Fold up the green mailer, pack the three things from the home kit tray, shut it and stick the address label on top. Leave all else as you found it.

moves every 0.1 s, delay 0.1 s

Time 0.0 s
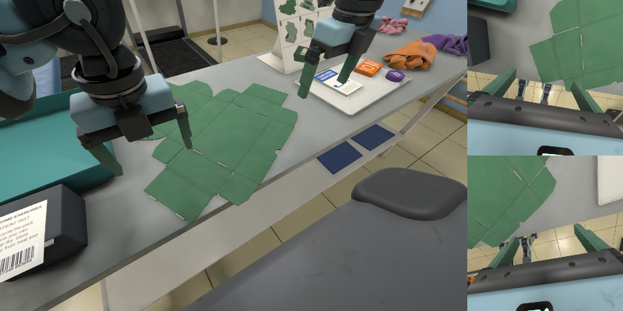C551 R551560345500600500587500549110e613498301 L467566301500600499588500548110e407522253 E471551

hold
E510499
E535497
E567494
E591491
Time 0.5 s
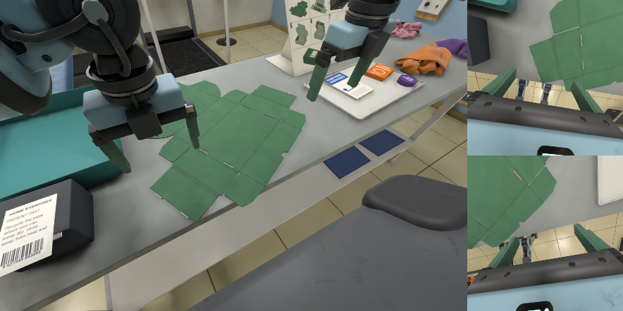C551 R564560339500600500592500538110e620498287 L475566304500600499593500538110e410522264 E478551

E597491
E580492
E550496
hold
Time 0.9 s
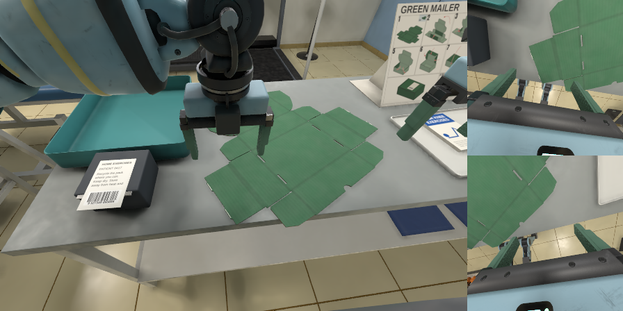C549 R597560309500600500600500503110e632499241 L503567308500600499600500503110e427523293 E498549

hold
hold
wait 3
R500499500 L500499500
R500495500e500495499 L500495500e501501500
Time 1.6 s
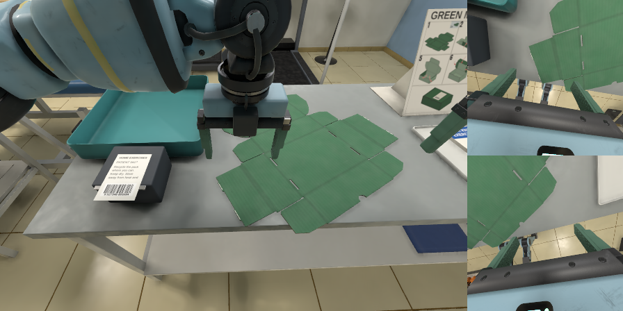C549 R600560307500600500600500500110e632499237 L505567308500600499600500500110e429523296 E500549

R500489500e499489499 L500489500e501498500
R500482500e498482498 L500483500e502493499
R500477500501500500500e498479498 L500477500501500500500e502489499
R500472500e498476497 L500472500e503484498
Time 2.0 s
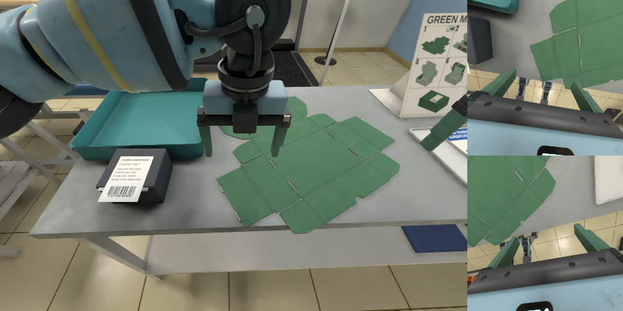C549 R600559308500600500600500500110e632497238 L505566310500600499600500500110e430525296 E500549

R500474499e497476498 L500474500e502482497
R499479500e498478499 L500479500e501483497
R500480500e498479500 L500479500e501482497
R500479500e498478499 L500480500e501482497
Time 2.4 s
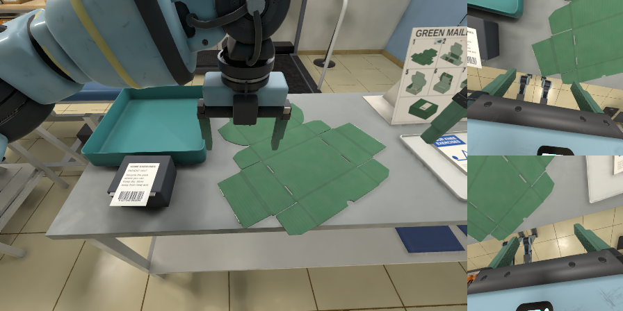C549 R599558310500600501600500500110e631498239 L505564312500600500600500500110e431527298 E500549

R500480500e498478499 L500480500e501482497
R500480500e498478499 L500480500e501481497
R500479500e498478499 L500480500e501481496
R500478500e498477499 L500479500e501481496
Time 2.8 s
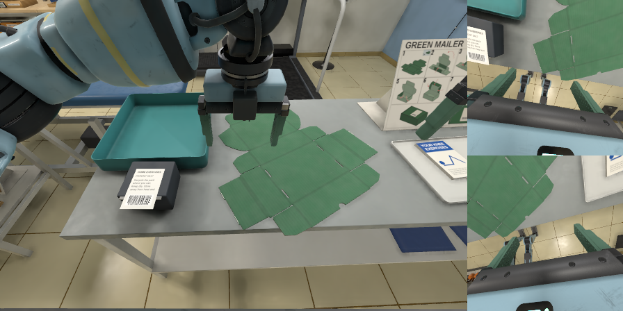C549 R599558313500600501600500500110e630496242 L505565315500600500600500500110e431528299 E500549

R500478500e498476499 L500477500e501480496
R500478500e497475498 L500478500e501479495
R500482500e497477499 L500482500e501481495
R500486500e498479500 L500486500e501484495
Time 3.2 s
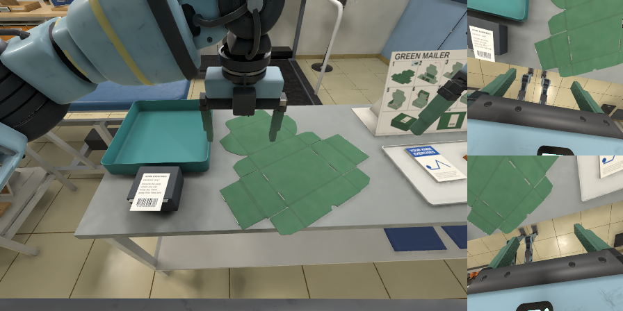C549 R599559317500600501600500500110e629496246 L505566319500600500600500500110e432529301 E500549

R500492501e498482502 L500492500e501488495
R500499501499500500500 L500499500499500500500
hold
hold
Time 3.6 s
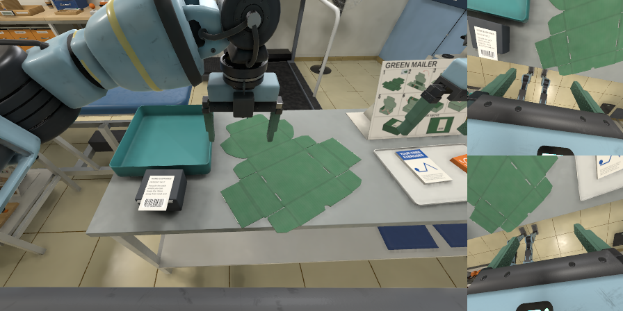C549 R600564321500600499600500500110e628499251 L505571322500600499600500500110e432534304 E500549

hold
L500498500
hold
B500499501
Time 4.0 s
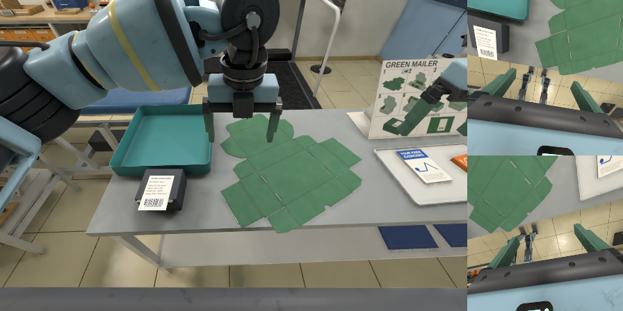C549 R599563321500600499600500500110e628498250 L505570322500600499600500500110e432533304 E500549

B500496502
B500493504
B499491505
B499488507
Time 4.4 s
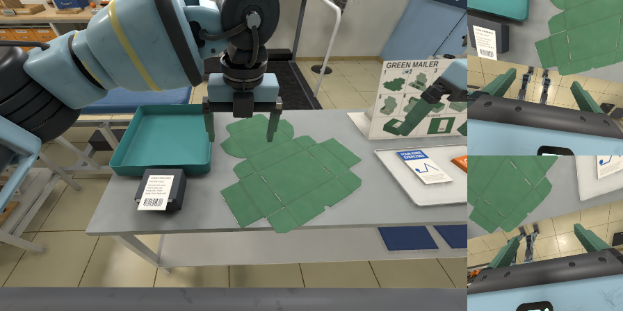C549 R600563321500600499600500500110e629498250 L505570322500600499600500500110e433533303 E500549

B499486508
B499483509
B499481511
B499478513
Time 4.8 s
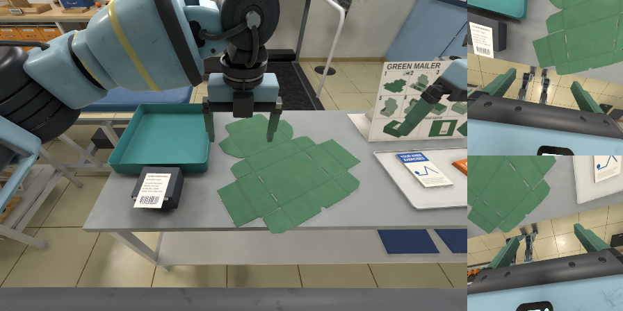C549 R600563321500600499600500500110e628498250 L505570322500600499600500500110e432533303 E500549

B499476514
B499474514
B499472516
B499470517
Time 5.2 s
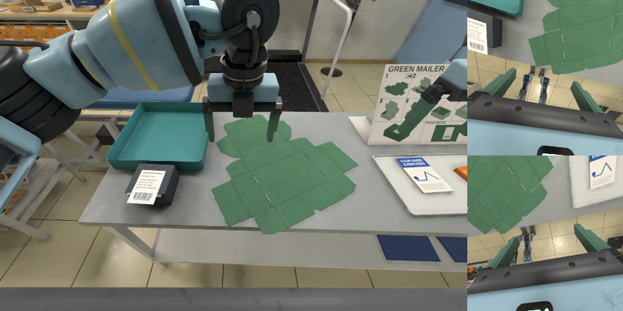C549 R600563321500600499600500500110e629498251 L505570322500600499600500500110e433533303 E500549

B498468518
B498467519
B499465520
B499464520
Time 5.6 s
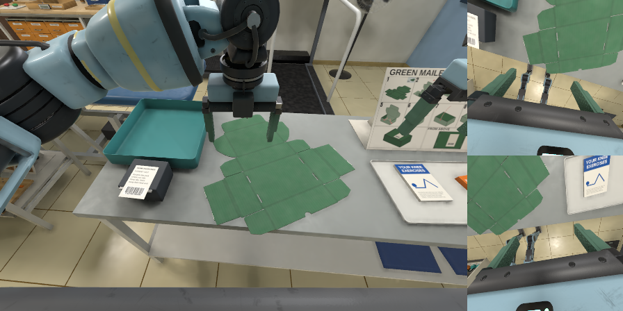C549 R599563321500600499600500500110e628498250 L505570322500600499600500500110e432533303 E500549

B498463521
B498462522
B499461522
B499460522
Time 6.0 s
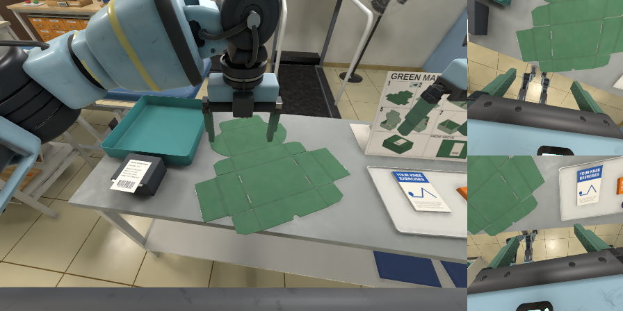C549 R600563321500600499600500500110e628498250 L505570322500600499600500500110e432533303 E500549

B498460523
B498460523
B498460523
B499460523
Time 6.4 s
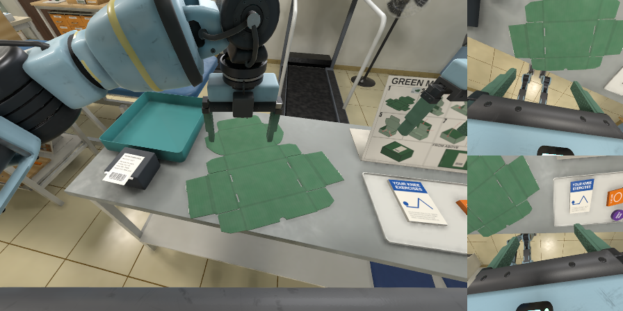C549 R599563321500600500600500500110e630498251 L505570322500600499600500500110e433533303 E500549

B499460523
B499461522
B498462522
B498462521
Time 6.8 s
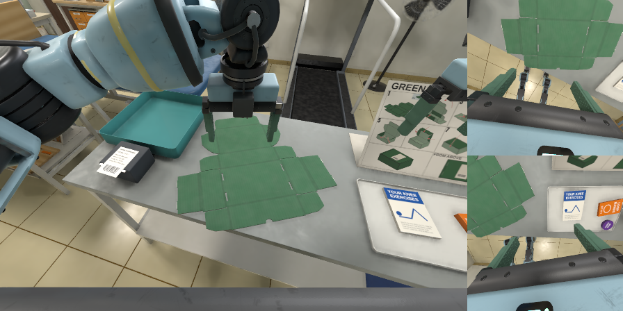C549 R599563321500600499600500500110e628498250 L505570322500600499600500500110e432533303 E500549

B498463521
B499464520
B499466520
B499468519
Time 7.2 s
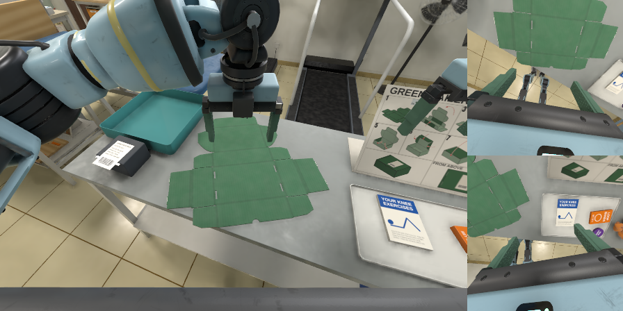C549 R599563321500600500600500500110e628498250 L505570322500600499600500500110e432533304 E500549

B498469518
B498471516
B499473515
B499475514
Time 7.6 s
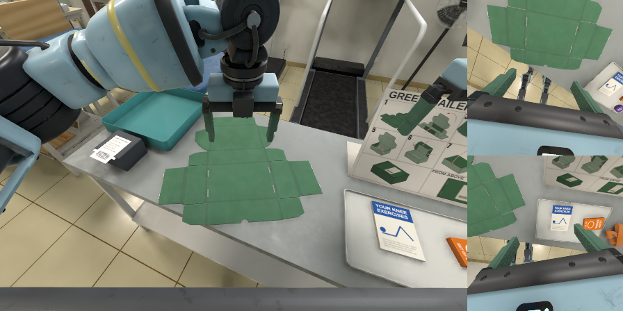C549 R599563321500600500600500500110e628498250 L505570322500600499600500500110e432533304 E500549

B499477513
B499479512
B499481511
B499484509
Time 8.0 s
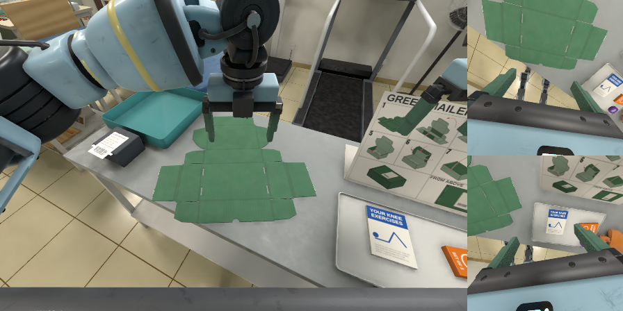C549 R599563321500600500600500500110e629498250 L505570322500600499600500500110e433533303 E500549

B499487508
B499489506
B500492505
B500495503
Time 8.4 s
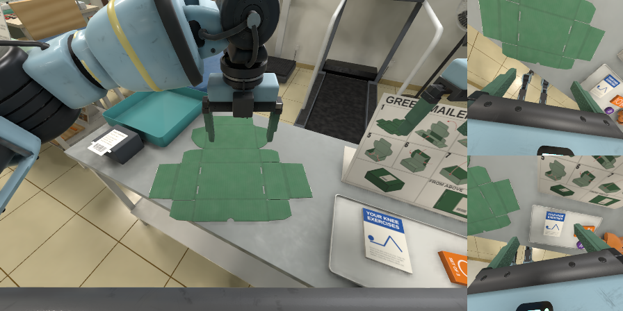C549 R599563321500600500600500500110e628498250 L505570322500600499600500500110e432533303 E500549

hold
hold
R501501498500501499500 L495501500498498499500
R512507489503505493500 L472506505490486492500e463504496
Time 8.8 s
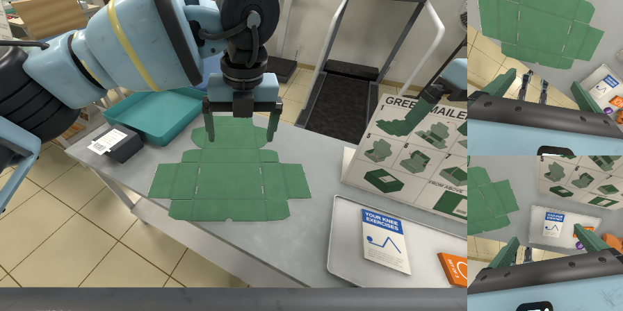C549 R600563321500600500600500500110e628498250 L505570322500600499600500500110e431534303 E500549

R524513479505510488500 L448512510481472484500e431517489
R526512475507512488500 L433513510478465481500e419529480
R525509477508511492496 L435511506477464481496e426533473
R525507479508508498500 L461509504474465480500e447531475
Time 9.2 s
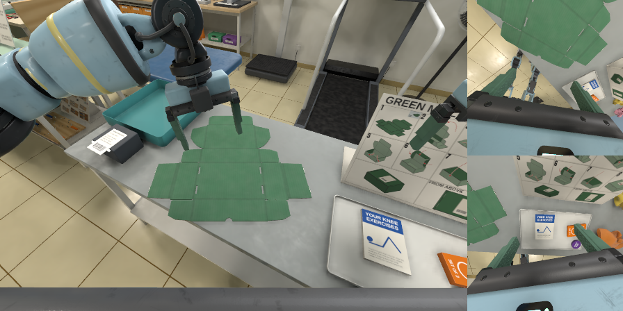C549 R609568312515599507598486486110e634501238 L483574326527594478589484542110e401544295 E500549

R523507482508505504500 L490506505472466479495
R515509487508502507500 L502503508472468480500
R507511490507501507497e515533473 L500501511472469481500
R497512494507499507500e508521479 L498501515470469481500
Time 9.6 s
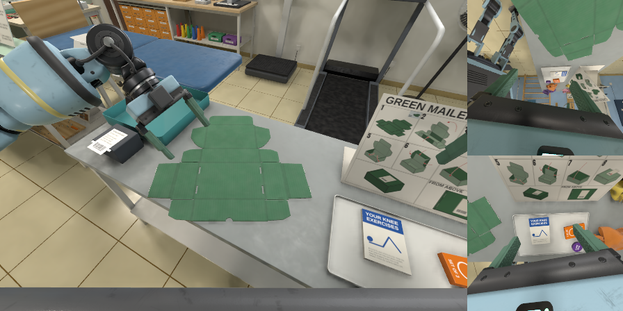C549 R616571306511598517597493478106e642515226 L477576328562572468557487581104e391553289 E500549

R490512498507497508500 L500500518469468480496
R484518507507495511500 L502501521468468480500
R479523517507494515496 L501500524467468480500
R476525523507494516500 L500501528467469480500
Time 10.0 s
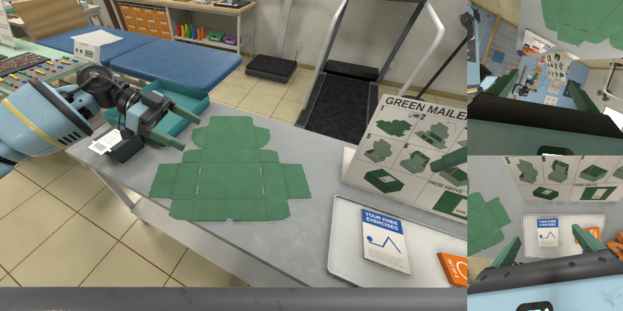C549 R613577306497596528598508482103e645523220 L477577336591536481513520597100e385565282 E500549

R474524526507494515500 L499502530466470480497
R474521527505495512500 L499503531466470479500
R475518528502496509496 L500503532466470479500
R475516529500496507500 L499505533465471479500
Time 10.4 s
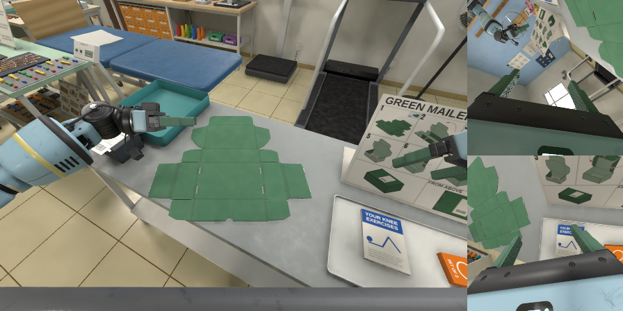C549 R601587316474590535595531493099e647538227 L476577348599505515485566573097e382574274 E500549

R474513530499496506500 L497508534465472478496
R471509531498496504500 L496509533465472477500
R468506532497496502496 L496509532465472477500
R468505532497496501500 L494509532465472478500
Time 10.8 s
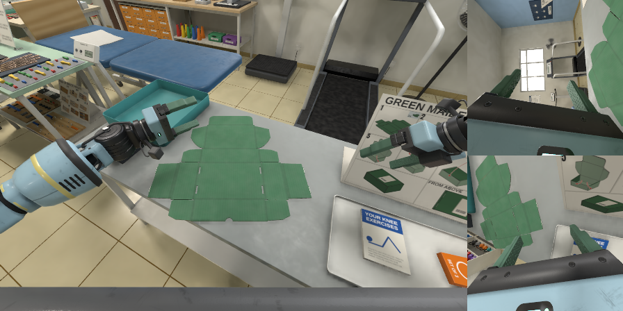C549 R588593331463588530592540498091e638570250 L474581365580495560495599515093e383582271 E500549

R469505531496497500500 L492510531465472478496
R468503530496497498500 L493514525464472479500e515502514
R467502530496496497496 L493519520463472481500
R467502530495497496500 L492518518463472482500
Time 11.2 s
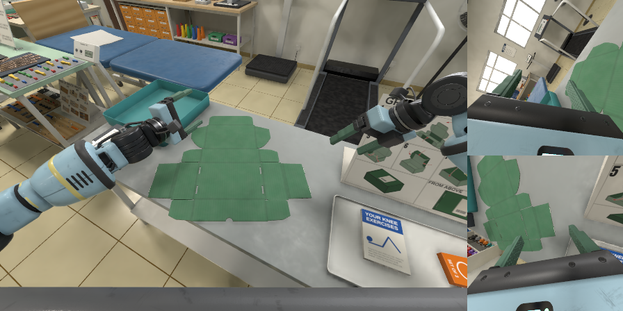C549 R576595343462589524592539501091e628575265 L471586376553510584526592472089e387582275 E500549

R468502529495498495500 L489514518463471483496
R469506527495498494500 L489518512462471485500
R470511525495498494497 L490522504461471486500
R471518522494499494500 L491527497461471487500
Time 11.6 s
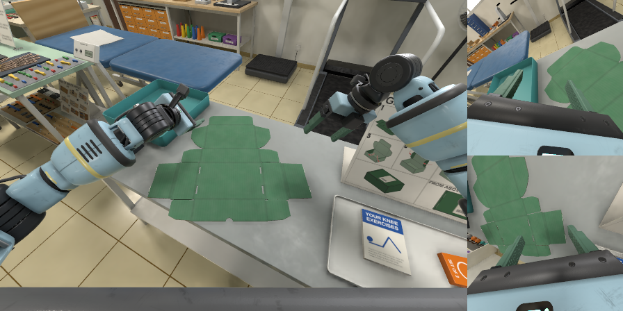C549 R562596355468593515595532502087e612573283 L467594382524549584564557448085e398580284 E500549

R474526519494500493500 L492530492460472488497
R475531517494500492500 L491533487460471489500
R476533516495500492496 L491533484461471490500e534487517
R476533514496501491500 L493533478461471490500
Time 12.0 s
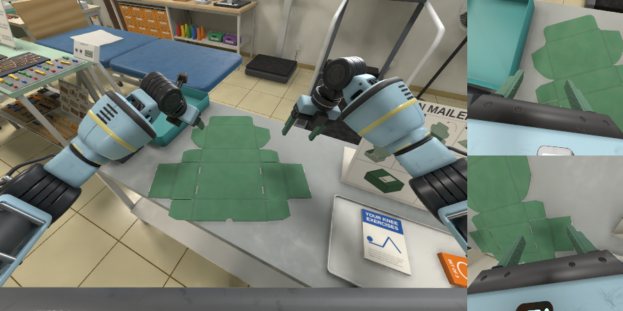C549 R550606363478597505597522501084e595572293 L463607379508587548591513462082e413577293 E500549

R478532512497501491500 L497530472461472491500
R485522507498500494500 L500520478473482494500
R494508503 L501507491489493498497
hold
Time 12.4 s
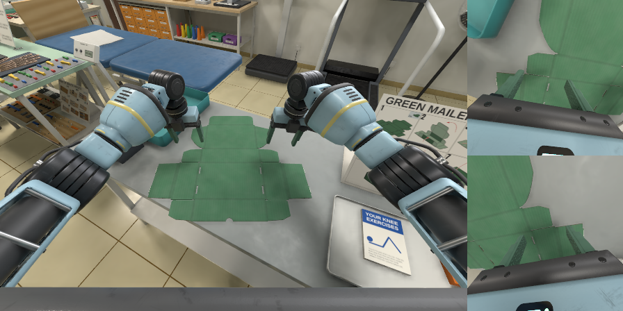C549 R541619368490599500599510499080e579571299 L462619369511599500599489499082e427572298 E500549

hold
hold
hold
hold
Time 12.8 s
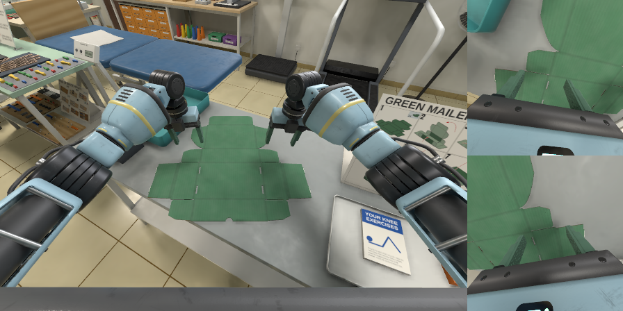C549 R541619369489599500599511499080e579571299 L462619369510599500599490499079e427572299 E500549

hold
R494523503 L494524501
R488545505 L489545502500499500500
R487547504 L490547501
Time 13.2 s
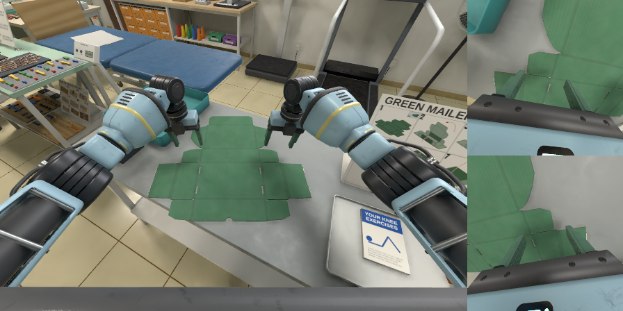C549 R539625370489599500599511499080e577572299 L460626370510599500599490499079e426573298 E500549

R492533504 L495532501
R496522502 L499522500
R498515500 L500515499
R500508500 L500507500
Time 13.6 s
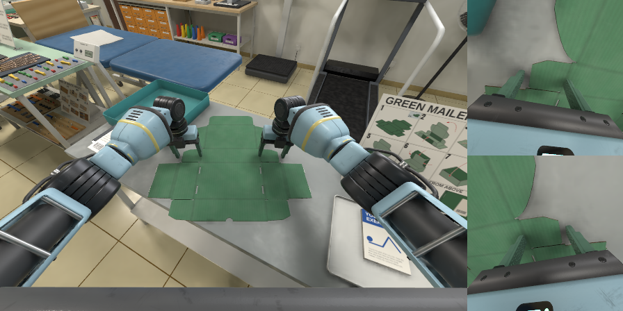C549 R536638371490599501599510499080e568575299 L458638370510599500599490500079e429578297 E500549

hold
hold
R494506500 L505505500
R489505499 L511505499
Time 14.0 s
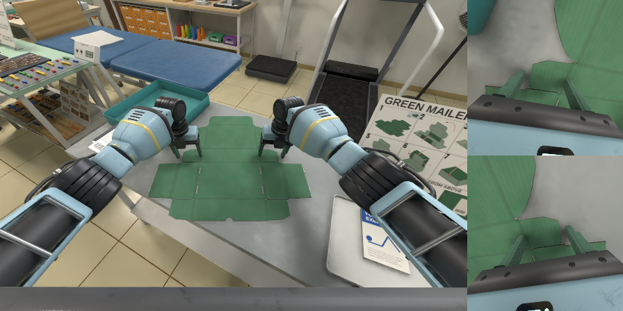C549 R536638371491600501600509499080e568575299 L459639370509600500600491500079e430578297 E500549

R485504499 L514504499
R483504499 L517504499
R487503500 L512503500
R491502500 L509502500
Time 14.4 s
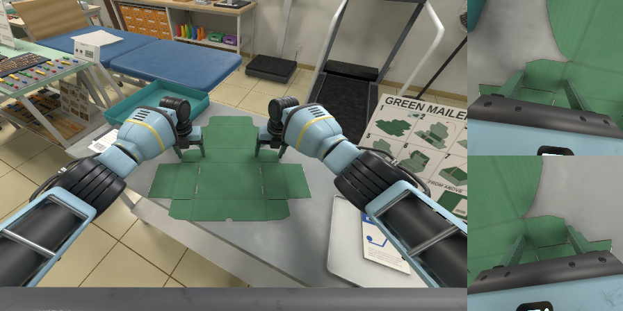C549 R533638371493600500600507499082e565574299 L461639370507600500600493500082e432578297 E500549

R492499500 L508499500
R492495500 L508495500
R491491500 L508491500
R491487500500499503500e503494502 L509487500
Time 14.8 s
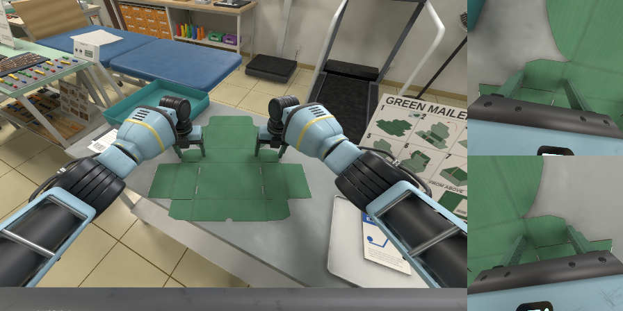C549 R533637370492600500600508499083e566574299 L461637369508600500600492500082e431578297 E500549

R489484499e503492503 L511483499
R487482499 L513482499
R484481500 L516481500
R481481500500500503493 L518482500500500497494
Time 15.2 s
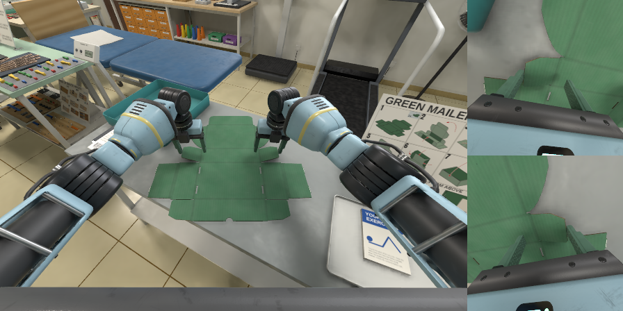C549 R531630371492600500600508500082e567572300 L463631370508600500600492500082e431576298 E500549

R480484500500500504500 L520483500500501496500
R478487500500499506480 L520487500500501495476
R480491500500500508500 L519491500500500492500
R480496500500500510475 L519496500500500490475
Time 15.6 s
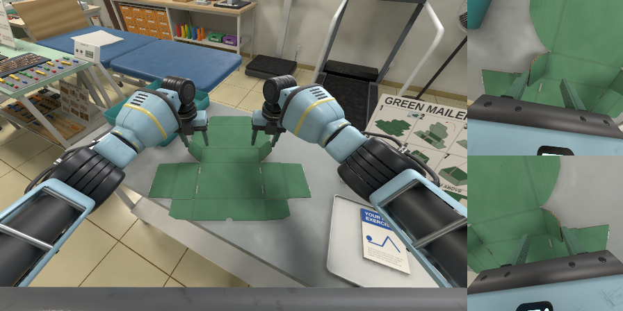C549 R525622371489599501599511500059e565568302 L469622370511599501599489500058e433573300 E500549

R484501500499500510500 L516501500499500489500
R485505500499500511476 L516505500499500489477
R486510501500500511500 L515510500500500490500
R487512501500500510500 L514513500500500490500
